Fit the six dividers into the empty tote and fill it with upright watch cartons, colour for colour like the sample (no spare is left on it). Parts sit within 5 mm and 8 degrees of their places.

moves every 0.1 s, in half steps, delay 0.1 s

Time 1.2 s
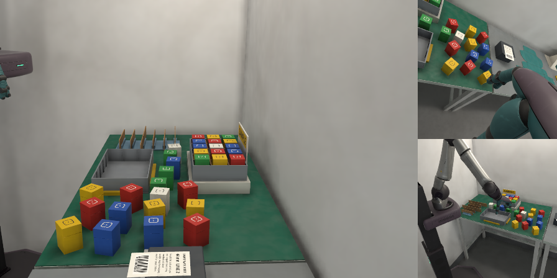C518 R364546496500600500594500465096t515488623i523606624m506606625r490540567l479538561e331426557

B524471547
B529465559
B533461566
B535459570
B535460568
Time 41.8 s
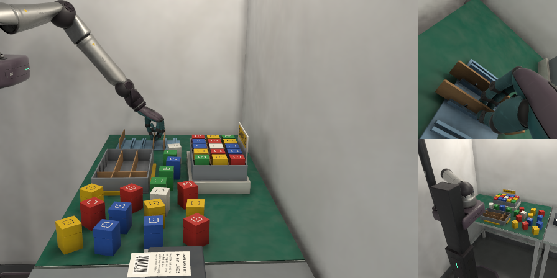C518 R450618642500600500600500507000t515538625i524554625m506553626r490540566l479539559e368498630

Rt501509497i499499499m500496498r500500498l500500499
R498494498t501513496i499498499m499494498r500500497l500500497
R498470498t501511496i499496499m499494497
R498442496m499493497r500500497l501501497
R497416484500506500500r500500497
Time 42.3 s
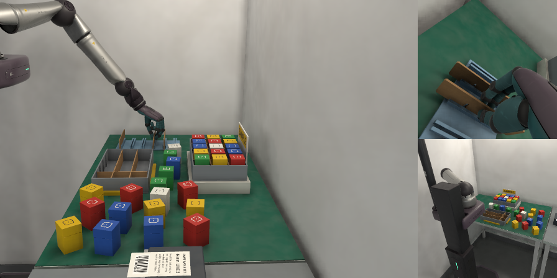C518 R450616642500600500600500507000t515540624i523554625m506553626r490540563l479539556e367497630

R492408464500512500500i499496498l501501498
R489426441498526500500r500500497l500500498
R486456419498538500500
R485480407496546500500m500495497r500501497l500500498
R485492403496550500500
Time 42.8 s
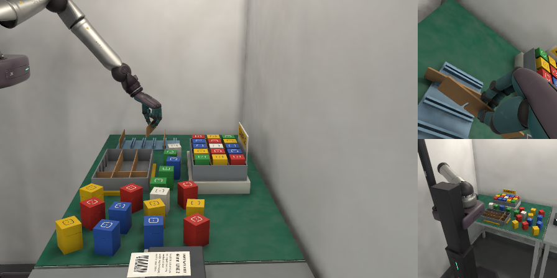C518 R448602633500600499600500492000t515540624i523554625m506552626r490540559l479540553e363485630

R485496403496550498500
R485498401496550498500r499501499l500501499
R485498401496550498500
R485498401496550500500
R485498401496552500500r500501499
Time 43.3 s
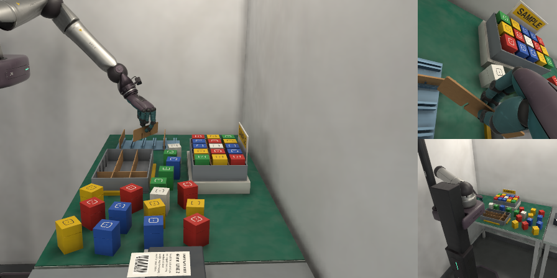C518 R446602612500600497590499457000t515540624i523554625m507553626r490542557l478541552e356490634

R485498401496550500500
R483498401496550500500
R483498399496550500500
R483498399496552500500
R485498399496552500500
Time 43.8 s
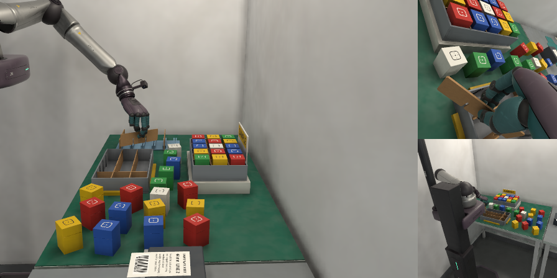C518 R443602592498600495569497428000t515540624i523554625m507553626r490542556l478541551e356495634

R485500401496550500500
R485498401496550500500
R483500401496550500500e539530488
R483498401496550498500e541526486
R485500401498550498500e547526482
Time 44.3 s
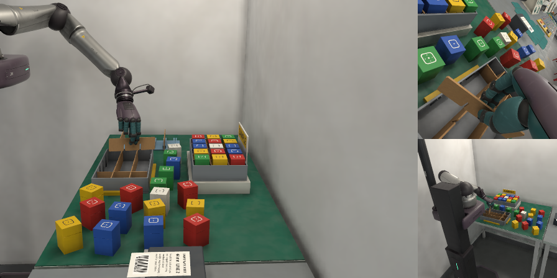C518 R440602572496600493539495408000t515540624i523554625m507553626r490542556l478541551e362500633

R485500401498550500500
R485506409498542500500
R486510421498532500500
R489508447498518500500
hold
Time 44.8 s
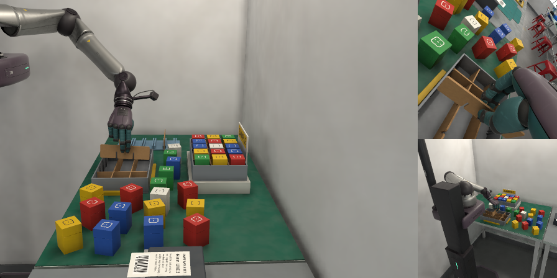C518 R437603554495600493510493401000t515540624i523554625m507553626r490542556l478541551e372505628

hold
hold
hold
R502504498498494502500
R504508496498488504500
R504508498498488504500
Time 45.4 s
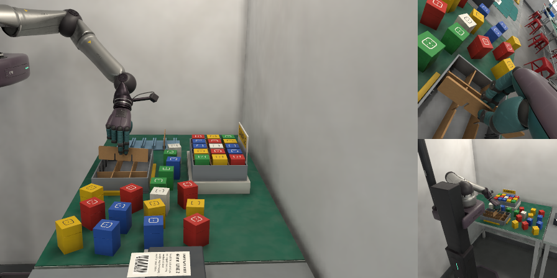C518 R437603552494600492509493401000t515540624i523554625m507553626r490542556l478541551e374506627

hold
R498502498500496502500
R498500498
hold
hold
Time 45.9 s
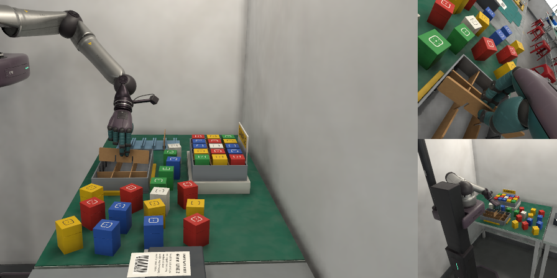C518 R437605552493599491514492401000t515540624i523554625m507553625r490542556l478541551e375507627

R498504498
R498508498
R496512496
R498514498
R502510498
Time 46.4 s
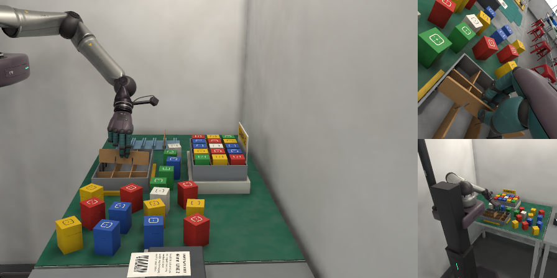C518 R437606551492599491514492401000t515540624i523554625m507553625r490542556l478541551e375508627

R504506498t500510497i500496499r500501499
R502504498500500496500
R498504498500500492500
R496506498501498490500
R494508500503500490500
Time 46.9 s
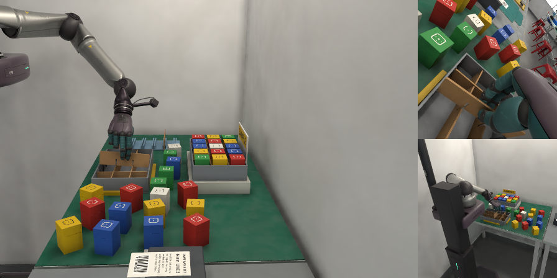C518 R438608551495599491514492401000t515540624i524554625m507553626r490543556l478541551e375509627

R494508498502500492500
R496506498500500494500
R496504498
R498502498500500498500
R498500498
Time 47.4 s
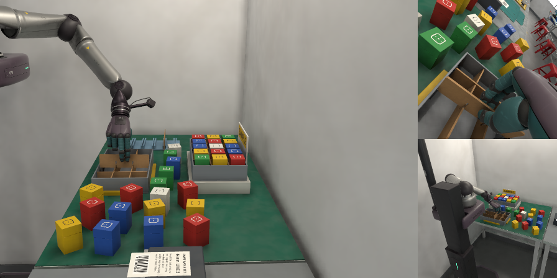C518 R437609552499600491514491401000t515540624i524554625m507553625r490543556l478541551e373510628

hold
hold
R496506498500500496500t501517493i498492497m499491496r500500501
R496514500500500494500t503527487i497487494m498486492
R496530500t503530486i496486494m498485492
R496540500t503529486
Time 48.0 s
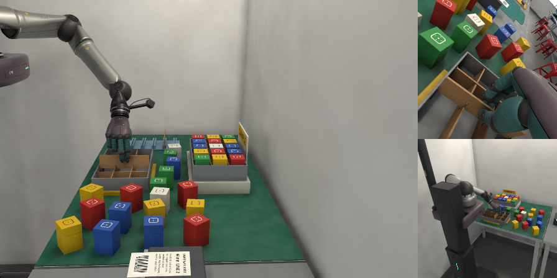C518 R437610551501600491514491401000t515541624i524554625m508552625r490543556l478541551e373511628

R498544498m496485491r500500499
R498540498t502522490i499489495m498488493
R498528498t501508497i500496498m499496498r499500500
Rt500499500i500501500m500501500r500500501
Rt500497500i500504500m500503500
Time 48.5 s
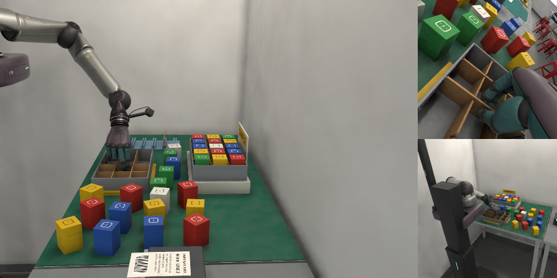C518 R437618552502600491514491401000t515540624i524553625m509552625r490543556l478541551e373517627

Rt500496500i500505500m500505500
Rt500494500i500506500m500508499r500500503l500499501
Rt500496500i500503501m499506500r500498506l500498505
Rm499503500l500499504
R498494498r500500503
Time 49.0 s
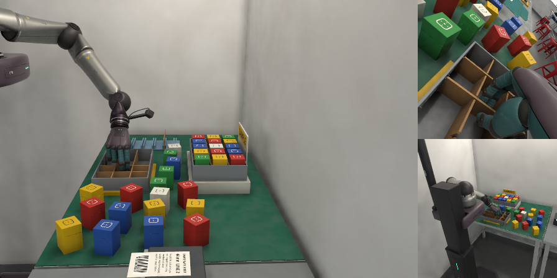C518 R437619552502600491514491401012t515534624i523560625m508561625r490542560l478540553e373518627

R498472498m499499500r500500502l500500502
R500446500500498500500r500500502e489464511
R503424514500486500500
R506416534502470502500r500500502l501500502
R513432563502458502500r500499501
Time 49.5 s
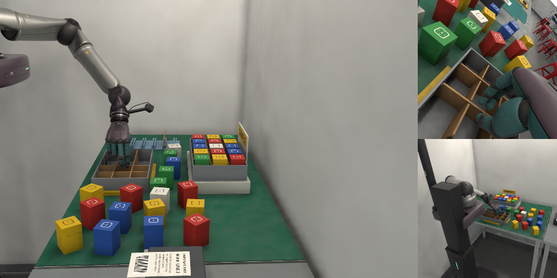C518 R437612552502600491516491402012t515533624i523560626m507560625r490541564l478540557e372513628

R520456585502454502500r500499501
R525480601502452502500l500500501
R527492607502450502500
R528496610502450502500
R528498610502450502500
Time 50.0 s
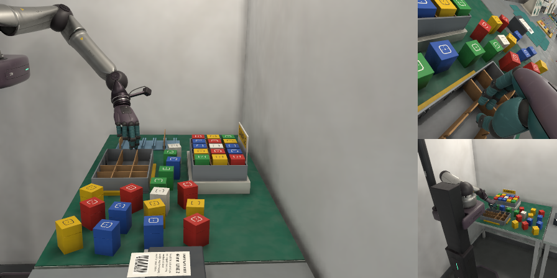C518 R441603569503600494546493411012t515533624i523560626m506560625r490540566l479540559e364501632

R528498612502452502500
R528498610502452502500
R528498612502450502500
R526498611502450502500
R526498609502450502500
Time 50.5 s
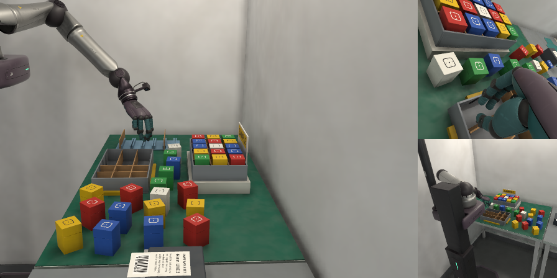C518 R448603592503600495574495433012t515533624i523560626m506560625r490540566l479540559e359497634

R526498609504450502500
R528498610504450502500
R528498610504452502500
R528498610502452502500
R528500610502452502500
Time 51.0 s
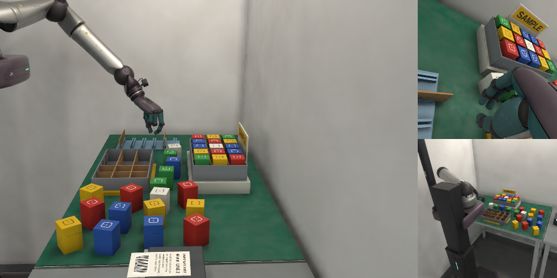C518 R454603616502600498593497463012t515533624i523560626m506560625r490540566l479540559e361493632

R528504610502450502500
R527512603504452502500
R522526585504456502500
R515536561504464500500
R508530534502476500500
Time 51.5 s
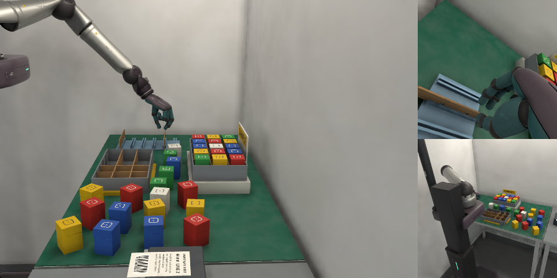C518 R460606638500600499600500496012t515533624i523560626m506560625r490540566l479540559e370491628

hold
R500504504
hold
hold
hold
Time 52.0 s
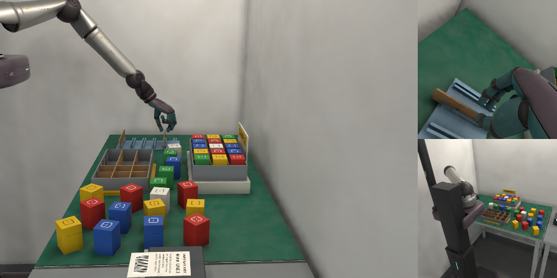C518 R461610643500600500600500507012t515533624i523560626m506560625r490540566l479540559e374493626

R498516498
R498534500
R498548500
R498546500500498500500
R498532498
R498516498
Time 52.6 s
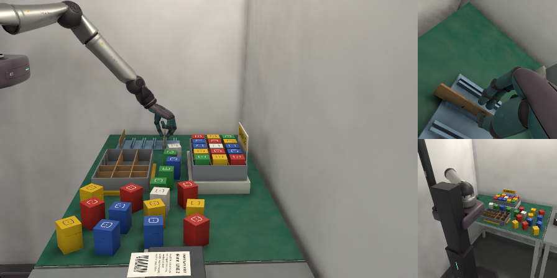C518 R461616643500600500600500507012t515533624i523560626m506560625r490540566l479540559e375499627

hold
Rt500504500i501494499m500495500
hold
Rt500504500i500494500m500495500
Rt500504500i500495500m500495500
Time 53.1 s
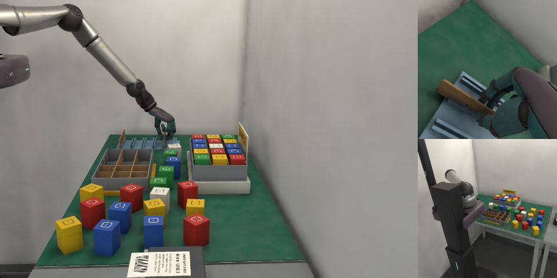C518 R461619643500600500600500507005t515536624i524556625m507557625r490540566l479540559e375501627

Rt500504500m500495500
Rt500501499i499498499m500499499
Rt500506498i499497499m499499499r500500499l500500499
Rt501511496i498496498m499497497r500500497l500500497
R498494498l501500497
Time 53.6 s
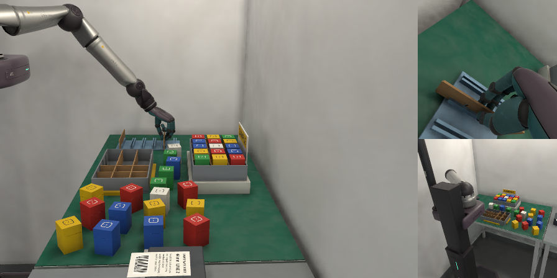C518 R461619643500600500600500507000t515537624i524553626m506553625r490540566l479540559e375501627

R498470498i499494498m500496498r500500497
R498444496500502500500i499494498r500500497l501501498
R495418486500506500500l500500498
R488410467500512500500r500500497l500500498
R481426447498524500500r500500497l500500498
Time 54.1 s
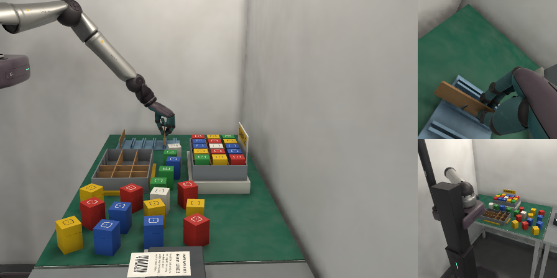C518 R461612642500600500600500506000t515539624i524552626m506553625r490540561l479540555e374495627

R475452431498538500500
R474478421496546500500r500501498l500501498
R472490418496550500500
R472496416496550500500
R472498414496550500500r499501499l500501499
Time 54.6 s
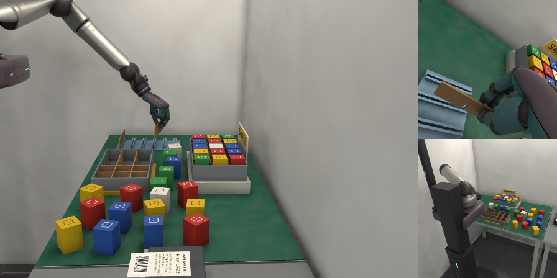C518 R456602629500600498598500482000t515539624i524552626m506553625r491541558l479541552e365489630

R472498414496550498500
R472498414496552498500e465544518
R472498416496552500500r500501499e471540515
R470498416496550500500
R470498416496550500500
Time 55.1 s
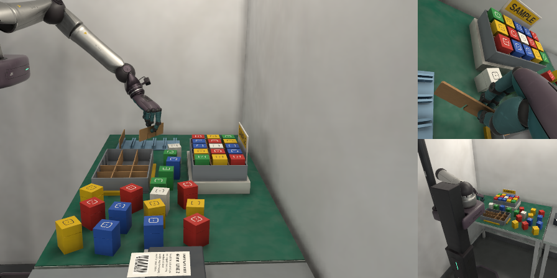C518 R451602612499600496585498448000t515539624i524552626m506553625r490542557l478542551e357496634

R470500414496550500500
R472498414496550500500
R472500414496550500500
R472498414496550500500
R472498414496552500500
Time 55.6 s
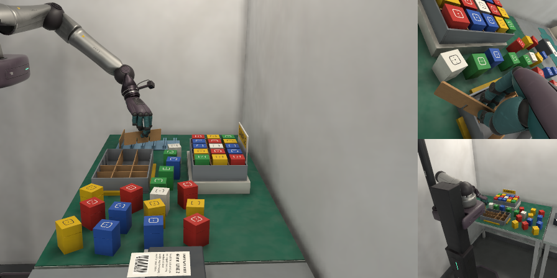C518 R445602595498600494562497421000t515539624i524552626m506553625r490542556l478542551e356501635

R470498414496552500500
R472498416496550500500
R472500414496550500500
R472502416496548500500e535522490
R474506421496542500500
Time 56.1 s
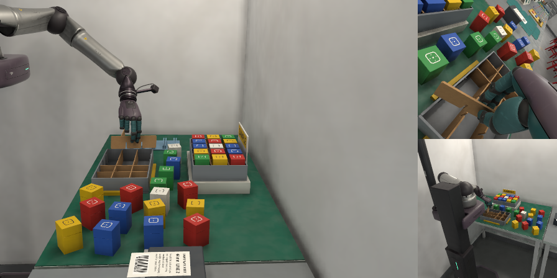C518 R440602578496600493529494405000t515539624i524552626m506553625r490542556l478542551e361504633

R475510431498532500500
R482508453498520500500
R489504475
hold
hold
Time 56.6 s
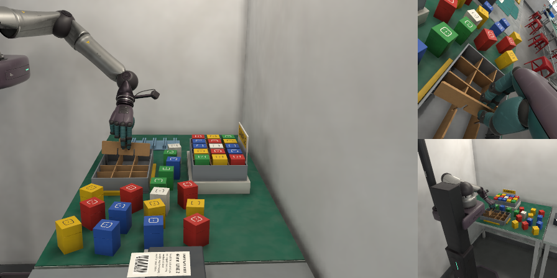C518 R436604566494600492508492401000t515539624i524552626m506553625r490542556l478542551e366507631

hold
R500504496502506500500
R500508494504510498500
hold
hold
